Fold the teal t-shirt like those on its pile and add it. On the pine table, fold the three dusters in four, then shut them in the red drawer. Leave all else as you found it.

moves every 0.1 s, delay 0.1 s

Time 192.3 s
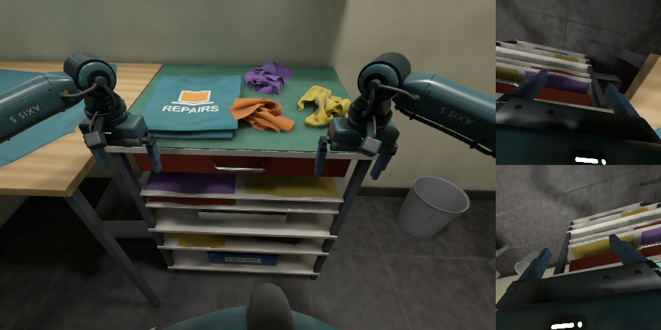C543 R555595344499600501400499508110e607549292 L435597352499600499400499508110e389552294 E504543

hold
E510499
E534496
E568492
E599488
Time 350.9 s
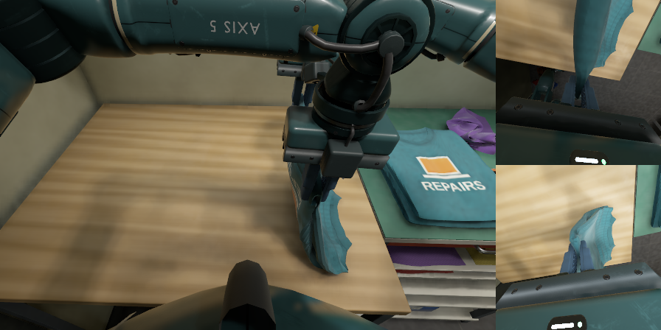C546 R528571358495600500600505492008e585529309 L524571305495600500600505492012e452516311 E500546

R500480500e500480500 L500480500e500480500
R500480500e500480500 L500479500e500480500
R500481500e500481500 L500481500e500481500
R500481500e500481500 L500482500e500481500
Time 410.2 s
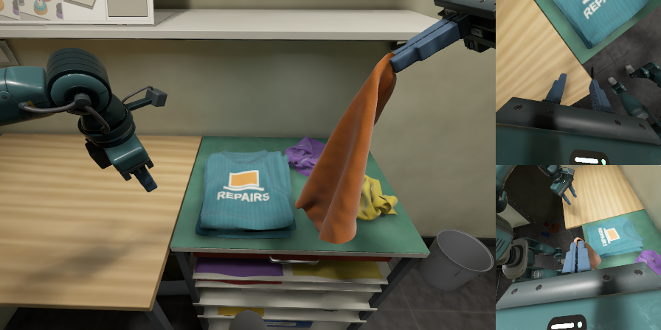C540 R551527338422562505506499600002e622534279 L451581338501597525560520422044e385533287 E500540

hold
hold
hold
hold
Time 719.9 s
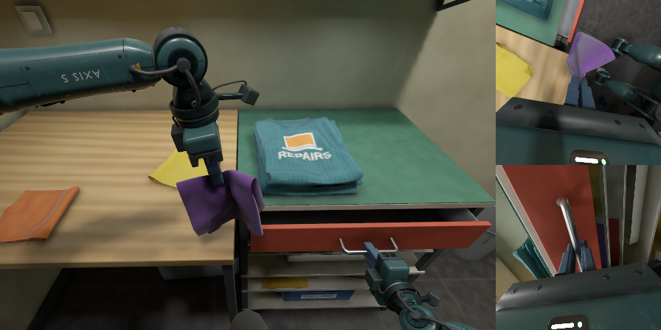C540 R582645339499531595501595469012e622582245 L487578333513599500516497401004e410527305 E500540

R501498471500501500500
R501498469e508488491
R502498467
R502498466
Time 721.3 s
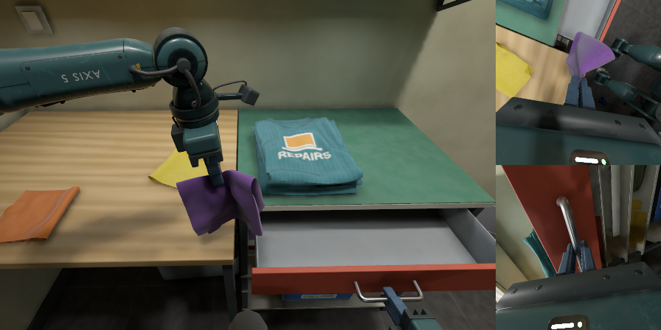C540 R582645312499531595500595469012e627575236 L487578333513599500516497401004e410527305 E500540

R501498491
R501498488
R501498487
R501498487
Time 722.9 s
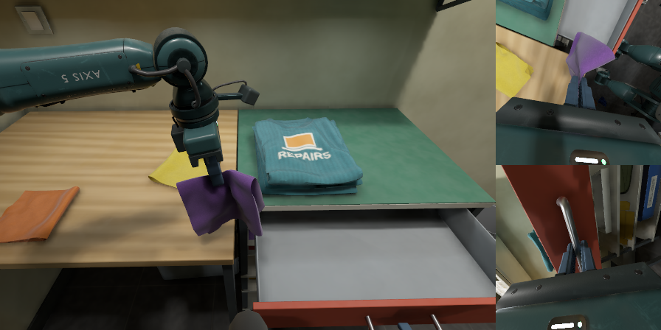C540 R582645294499531595500595469012e629572231 L487578333513599500516498401004e410527305 E500540

R499498490
R499498494
R499498496
hold
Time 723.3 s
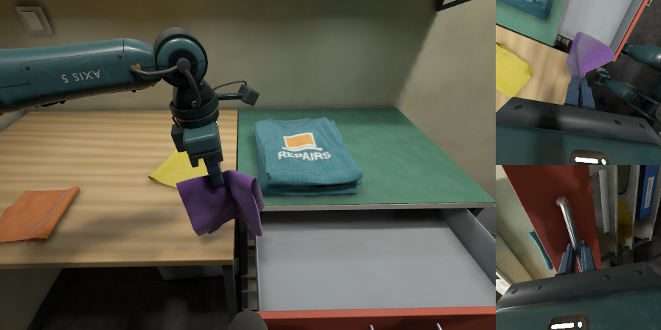C540 R582645290499531595500595469012e629571230 L487578333513599500516498401004e410527305 E500540

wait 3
R498498499
R498498499500500500510
R499498500500500500505
hold
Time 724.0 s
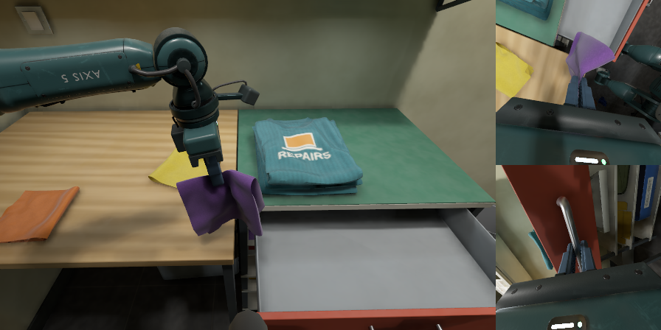C540 R582645290499531595500595469016e629571230 L487578333513599500516498401004e410527305 E500540

hold
hold
hold
R500500500500500500512
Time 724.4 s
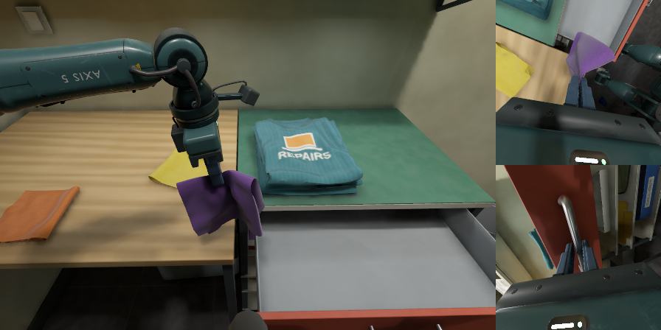C540 R582645290499531595500595469017e629571230 L487578333513599500516498401004e410527305 E500540

hold
hold
hold
R500500498500500500503
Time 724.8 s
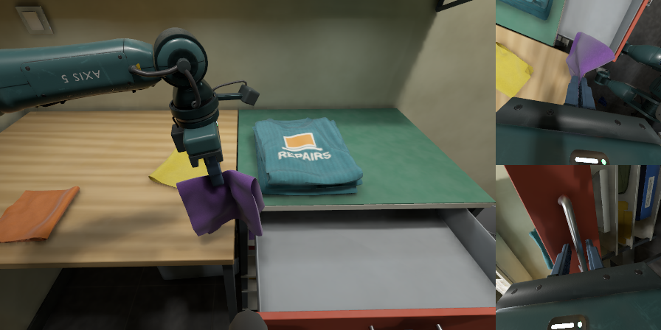C540 R582645290499531595500595469029e629571230 L487578333513599500516498401004e410527305 E500540

R500499495
R500496488
R500493480
R501493478
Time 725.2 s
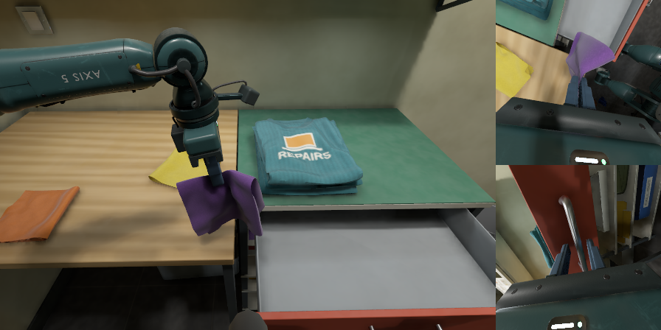C540 R582644286499531595500595469032e629570229 L487578333513599500516498401004e410527305 E500540

R501495484
R500497491
hold
hold
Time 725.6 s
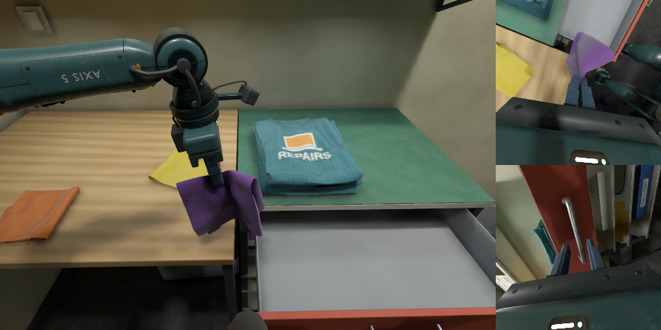C540 R582642280499531595500595469032e630568228 L487578333513599500516498401004e410527305 E500540

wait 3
R500501500
hold
R500501500
hold
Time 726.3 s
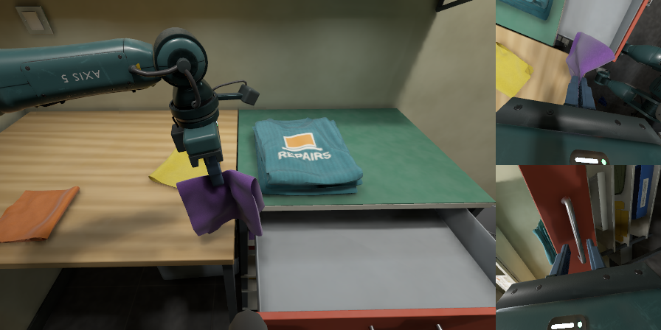C540 R582642280499531595500595469032e630568228 L487578333513599500516498401004e410527305 E500540

hold
R500498499 L503500499499498499500
R501496499 L507500499499496498500
R503493498499499500500 L513500498498492497500
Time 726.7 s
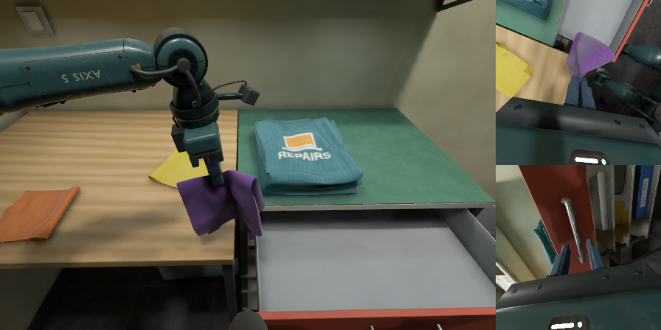C540 R582642280499531595500595469032e630568228 L487578333514599499518497402004e410527305 E500540

R504490496498497500500 L518499497497489495500
R504488496498497500500 L520499497497488494500
R504488497499498500500 L520500497497487494500
R504489497499498500500 L521500497496487495500
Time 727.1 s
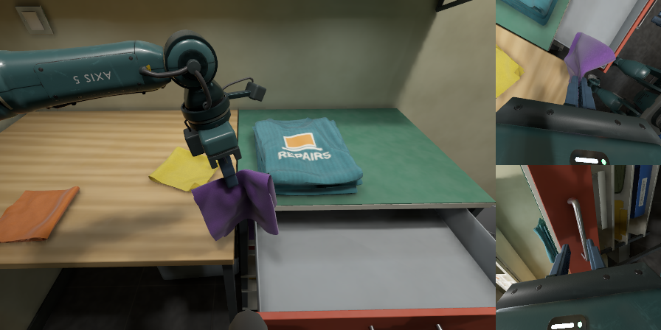C540 R583638279496533594501594467032e632562229 L494578332521598498532492406004e413528307 E500540

R504488497498497500500 L522500498496487495500
R504488498498497500500 L522500497496487494500
R503488498499498500500 L522500497497487494500
R504488498499498500500 L522500498497487495500
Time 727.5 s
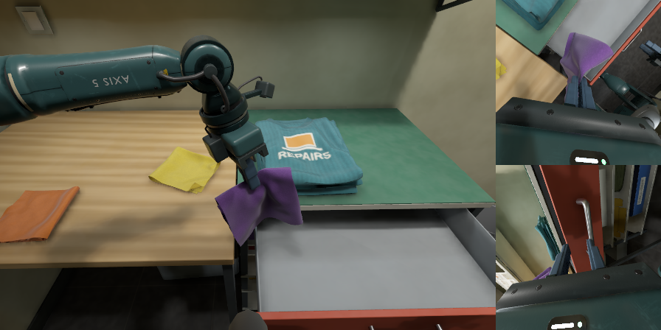C540 R585633277492536593503593464032e634554231 L504578331529596498550483415004e417529309 E500540

R504488498499497500500 L522500498496488495500
R504488499499497500500 L522500498495488494500
R504488500498497500503 L523500497495488494500
R504488500498496499500 L524501497494488494500
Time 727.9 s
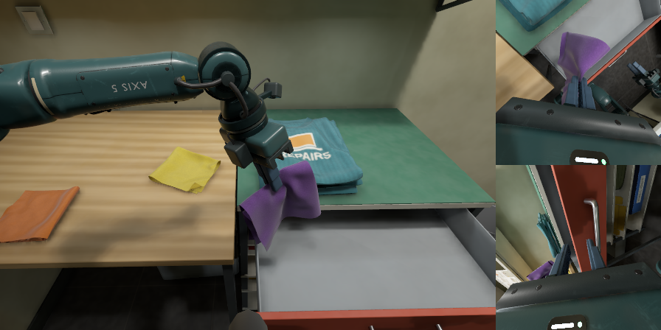C540 R586627277489537592504593463032e635547234 L514578330537593498563474427004e422530310 E500540

R504488500499495499500 L524502497493489493500
R504488500499495500500 L524502498493489493500
R504488501499495500503 L524502498493489494500
R504488501499495499500 L525503497493489494500
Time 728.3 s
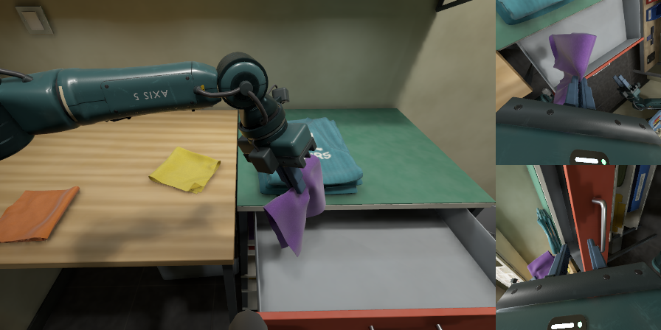C540 R588622277483540590508592461035e636537237 L524579329546589496572461442004e427533312 E500540

R504487501498495500500 L526504497493489493500e514505503
R503487501498495500500 L526505497493489493500e512504502
R503487501499495499503e496477505 L525505498492489493500
R504488502499495499500 L525505498492490494500
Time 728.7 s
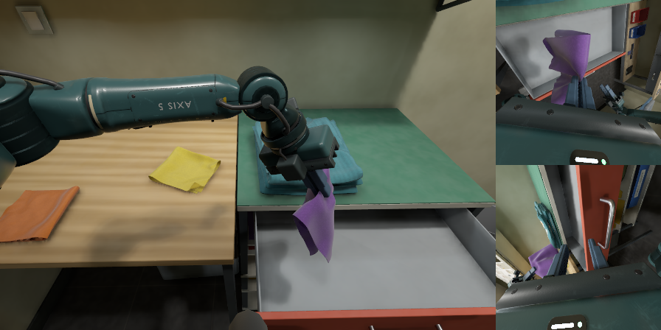C540 R589616277476542587511591459038e634526242 L536580327555584496576448460004e433535313 E500540

R504488502499496500500 L526506498493490494500
R504488502498496500500 L526507498493489494500
R504487502498495499503 L526507498493489493500
R504486503499495499500 L527507498493489493500
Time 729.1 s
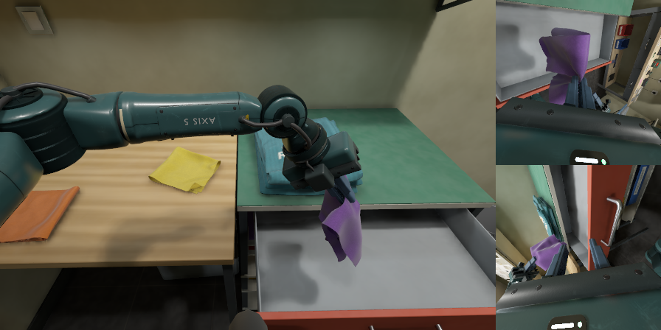C540 R591611278470545584515589458041e632517244 L547583327563578496575438479004e440539314 E500540

R504488503499495500500 L526507499493489494500
R502491502 L519505500495492496500
R501495502499498500500 L511503500497496497500
R501497501 L505501500499498498500
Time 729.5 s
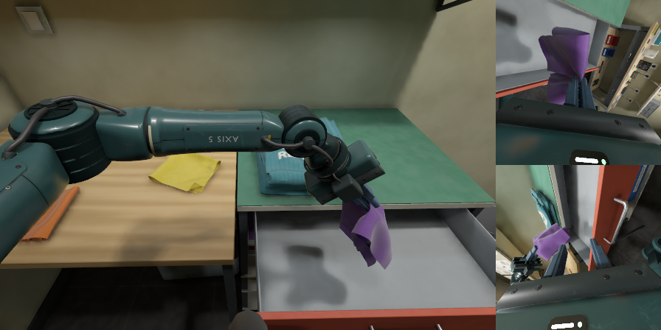C540 R592606279465547581518588457044e628509247 L558586326570572498572430497004e446542314 E500540

hold
R500500500
hold
hold
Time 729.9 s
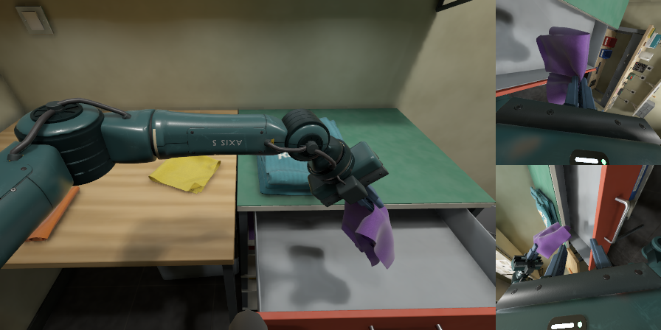C540 R592605279464547580519588457044e627507248 L560587326571571499571429498004e447543314 E500540

hold
hold
hold
hold
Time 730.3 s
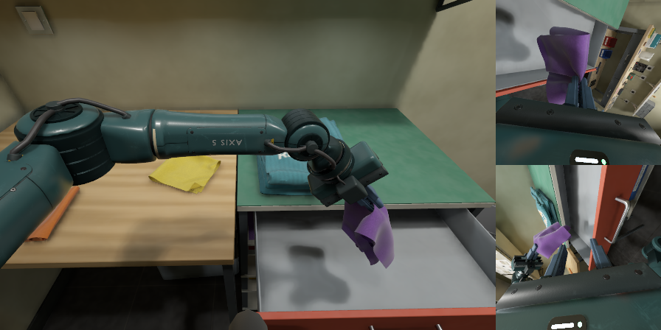C540 R592605279464547580519588457044e627507248 L560587326571571499571429498004e447543314 E500540

hold
hold
hold
hold
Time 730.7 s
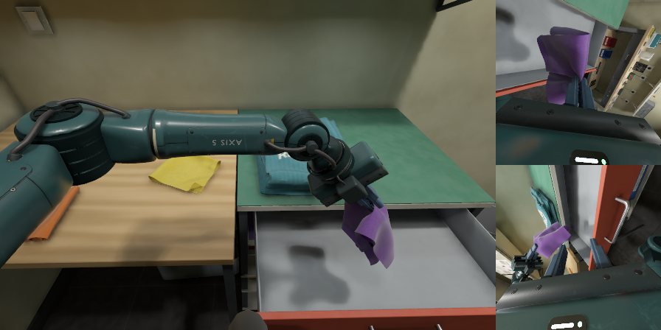C540 R592605279464547580519588457044e627507248 L559587326571571499571429498004e447543314 E500540

hold
B500496500
B500491500
B500487500
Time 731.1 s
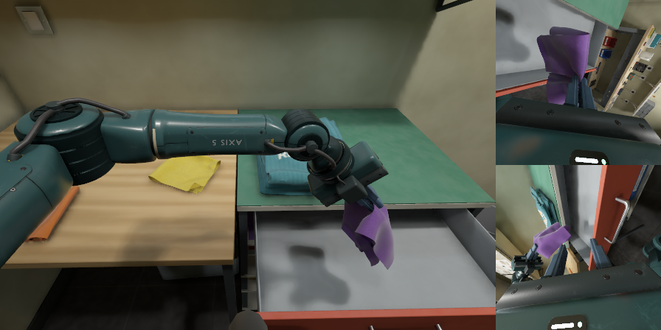C540 R592605279464547580519588457044e628507248 L560586326571571499571429498004e447543314 E500540

B500483500
B500479500
B500476500
B499472500
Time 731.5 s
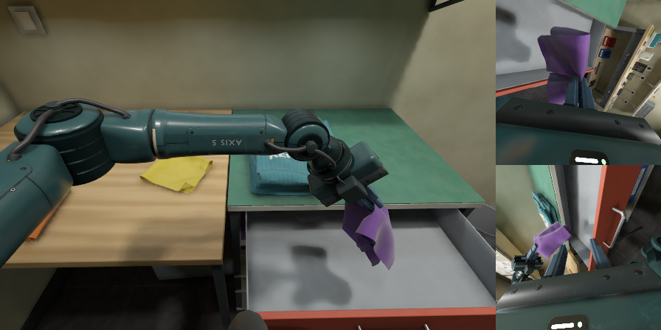C540 R592605279464547580519588457044e628507248 L560586326571571499571429498004e447543314 E500540

B499470500
B500467501
B500465501
B500464500
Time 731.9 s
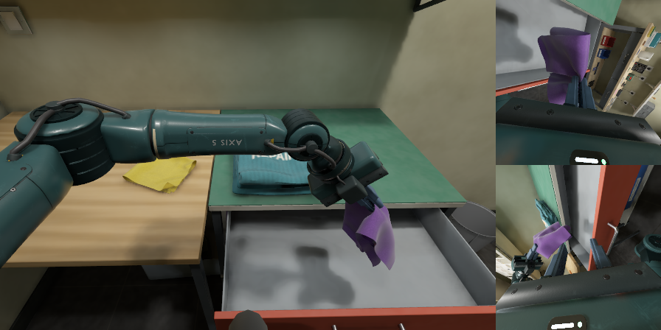C540 R592605279464547580519588457044e627507248 L560586326571571499571429498004e447543314 E500540

B499464500
B499464500
B500464500
B500464500
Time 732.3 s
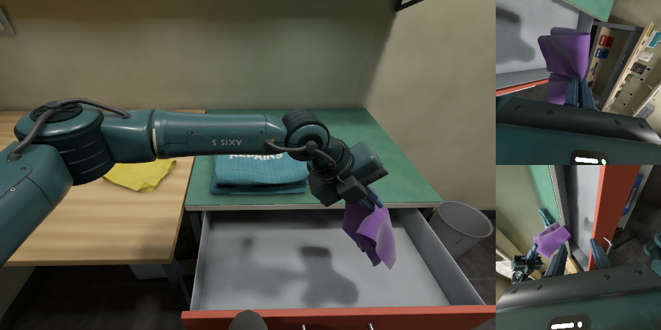C540 R592605279464547580519588457044e627507248 L559587326571571499571429498004e447543314 E500540

B500465500
B499468500
B499470500
B500473500
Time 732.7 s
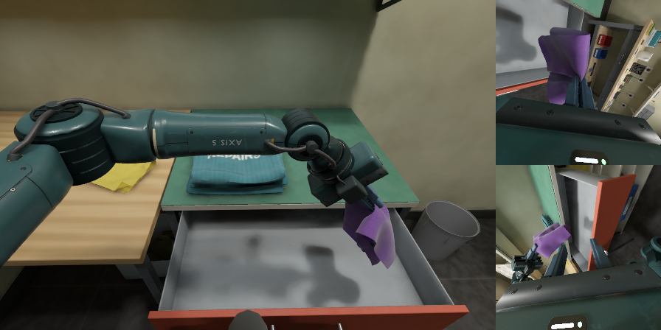C540 R592605279464547580519588457044e627507248 L559587326571571499571429498004e447543314 E500540

B500476501
L500500500 B500479501
B500483500
B500487500
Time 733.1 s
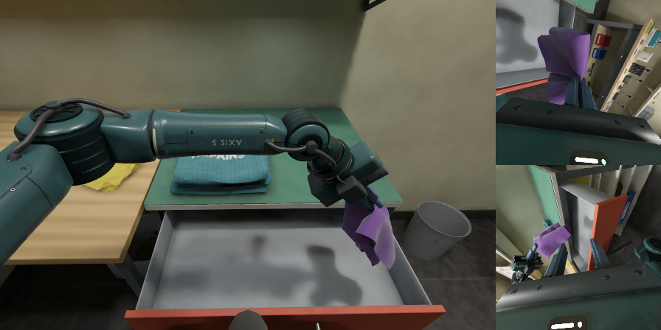C540 R592605279464547580519588457044e627507248 L560587326571571499571429498004e447543314 E500540

B500491500
hold
hold
hold
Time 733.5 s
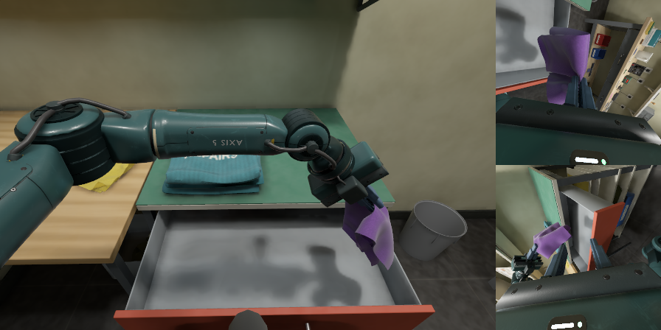C540 R592605279464547580519588457044e627507248 L560587326571571499571429498004e447543314 E500540

hold
hold
hold
hold
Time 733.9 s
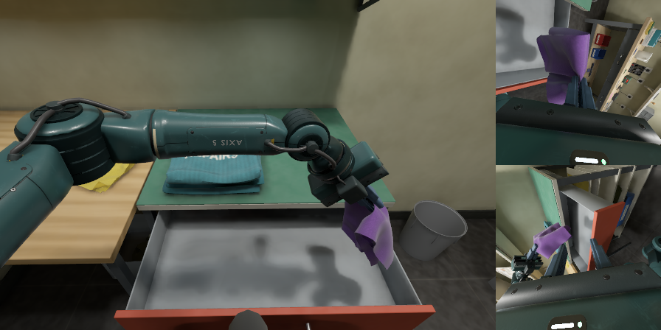C540 R592605279464547580519588457044e627507248 L560587326571571499571429498004e447542314 E500540

hold
hold
hold
hold
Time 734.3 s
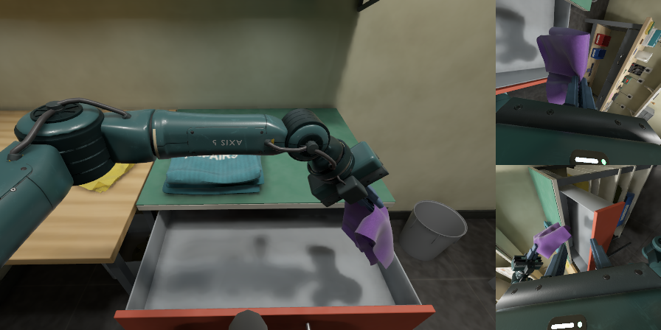C540 R592605279464547580519588457044e627507248 L560587326571571499571429498004e447543314 E500540

hold
L501503500
L503506500500500501500
L506512500500500503500
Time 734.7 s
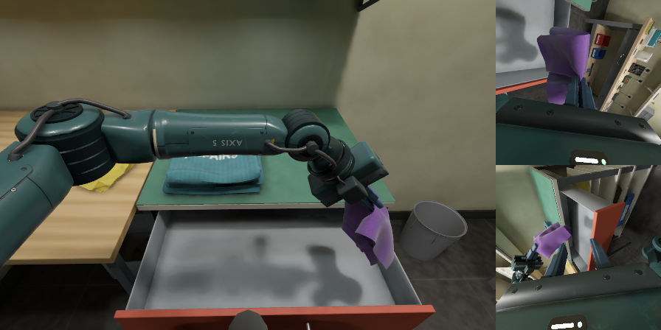C540 R592605279464547580519588457044e627507248 L560587326571571499571429498004e447543314 E500540

L508517500500499504500
L509518499500499504500
L508518500500499505500
L508519500500499505500
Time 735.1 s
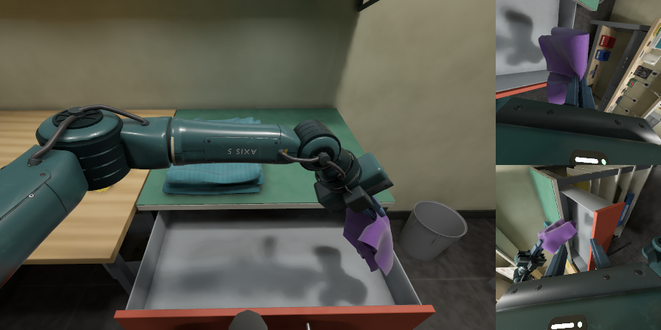C540 R592605279464547580519588457044e627507248 L563594326567574499574433499004e453544313 E500540

L509518500500500504500
L509519499500500504500
L509519499500499504500
L509518500500499504500
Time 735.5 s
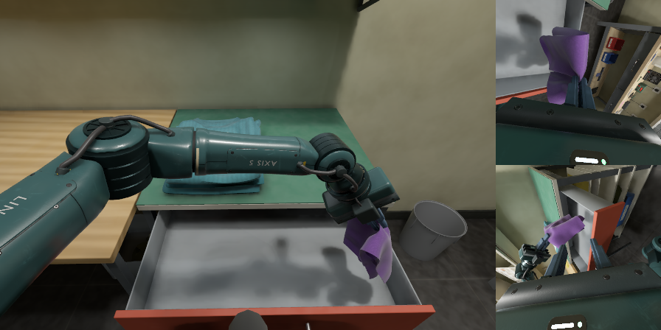C540 R592605279464547580519588457044e627507248 L567602326561579499579439499004e460547312 E500540

L508518500500499505500
L508518500500499505500
L508518500500500504500
L506513500500500503500
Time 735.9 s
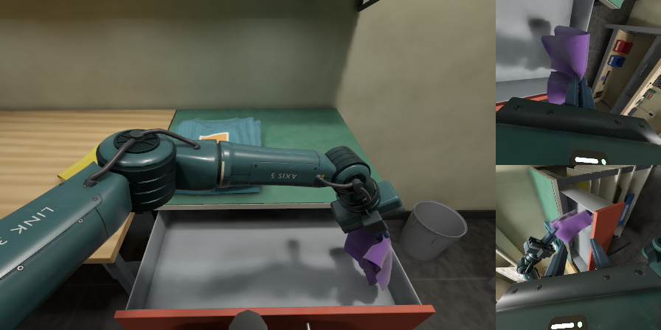C540 R592605279464547580519588457044e627507248 L571610326556583500583444500004e469550309 E500540

L504508500
hold
hold
hold
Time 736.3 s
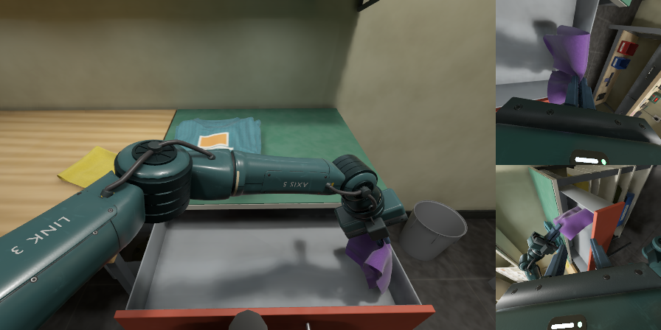C540 R592605279464547580519588457044e627507248 L572615326553585500585447500004e472552308 E500540

hold
hold
hold
L500500500500500501500
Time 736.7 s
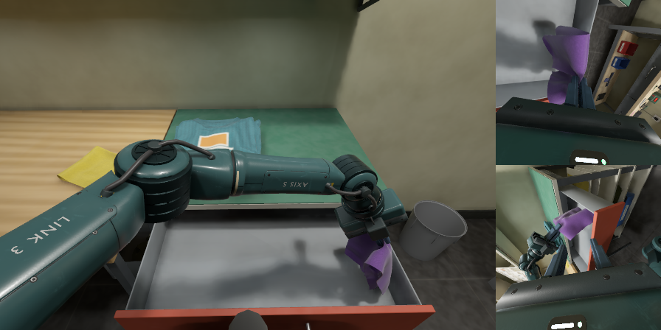C540 R592605279464547580519588457044e627507248 L572615326553585500585447500004e472552308 E500540

hold
L500501500
L500504500
L499508500
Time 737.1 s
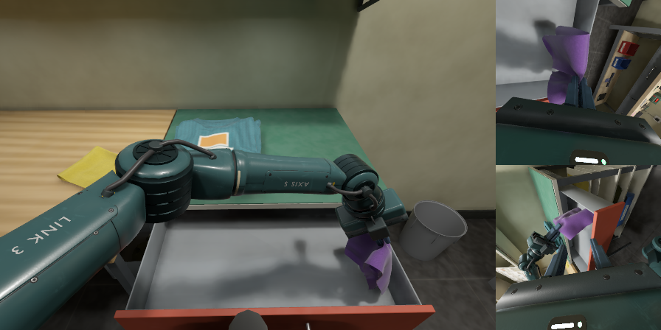C540 R592605279464547580519588457044e627507248 L572615326553585500585447500004e473552307 E500540

L497512500
L494513500
L490511500
L486510500500500501500
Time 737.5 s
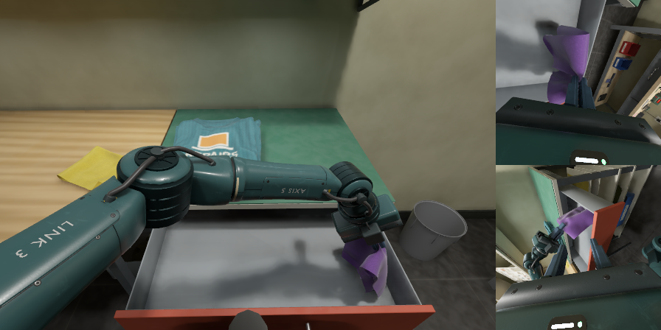C540 R592605279464547580519588457044e627507248 L571619326553585500585447500004e472555307 E500540

L482508501
L480508500
L480508501
L481508500499500501500
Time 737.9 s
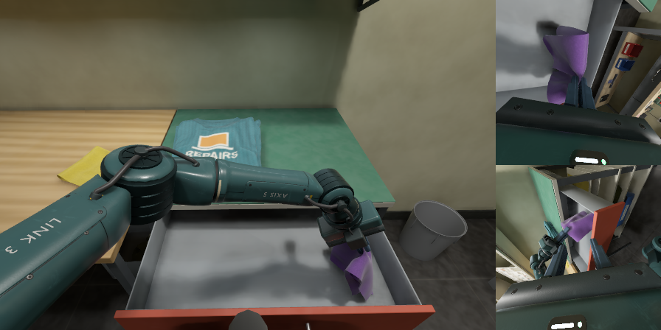C540 R592605279464547580519588457044e627507248 L564623326552585500585448500004e465555310 E500540

L482509500
L484510500500500501500
L485511500500500502500
L485512501
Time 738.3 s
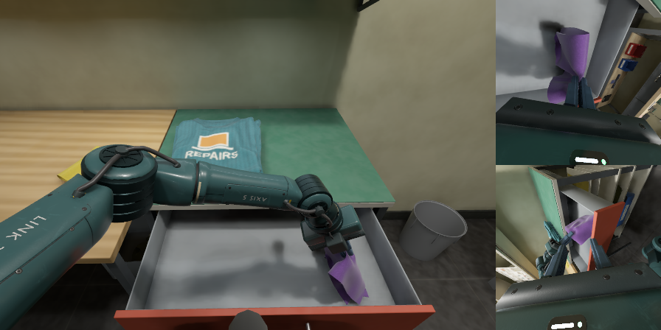C540 R592605279464547580519588457044e627507248 L556627326551586500586449500004e458556311 E500540

L485512501500500501500
L485513501500500501500
L486513500500500501500
L487513500500500501500
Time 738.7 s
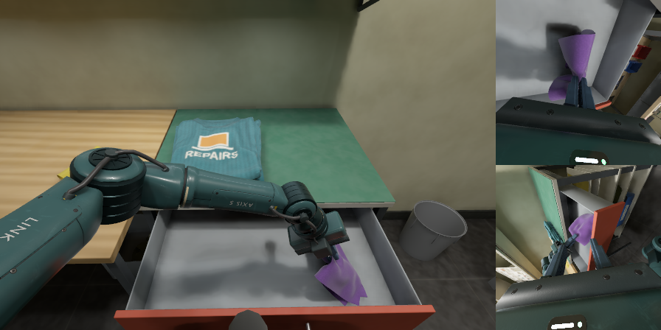C540 R592605279464547580519588457044e627507248 L549633326549587500587451500004e454558311 E500540

L487513500500500501500
L486514500500500502500
L486513500500500502500
L486513500500500502500
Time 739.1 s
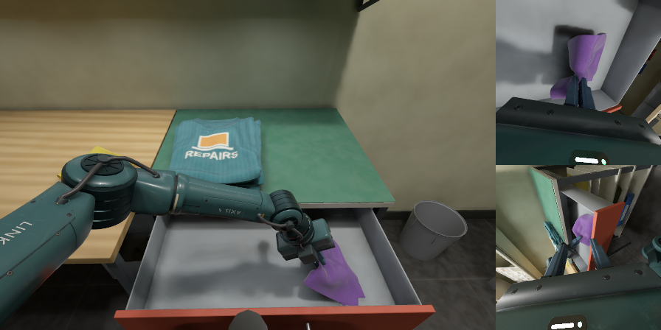C540 R592605279464547580519588457044e627507248 L543639326548588500588452500004e450560311 E500540

L486513500500500502500
L487513500500499502500
L486514501500499502500
L488513501500500502500
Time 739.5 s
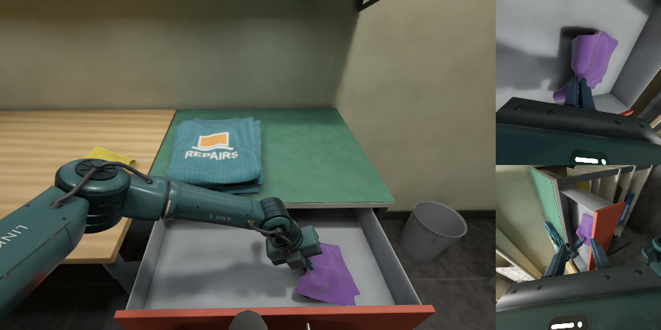C540 R592605279464547580519588457044e627507248 L537644326545589500589455500004e447562311 E500540

L492509500
L495505500
hold
hold
